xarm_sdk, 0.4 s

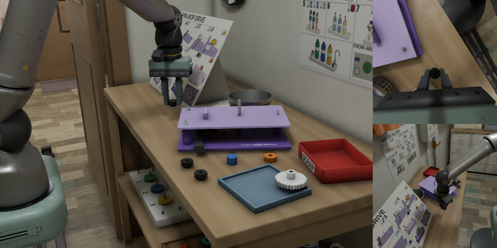R 473 114 868, 0 0 -100, -83 56 0, 25. Base. Camera 128 -935 1214, 32 88 -35, 93 -36 -5
arm.set_servo_cartesian([473.2, 114.4, 867.8, 180.0, -0.2, -124.1])
arm.set_gripper_position(192)
base.move(0.0, 0.0, 0.0)

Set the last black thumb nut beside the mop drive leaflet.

arm.set_servo_cartesian([471.5, 125.9, 822.6, 179.9, 0.2, -137.3])
arm.set_gripper_position(0)
base.move(0.0, 0.2, 0.0)
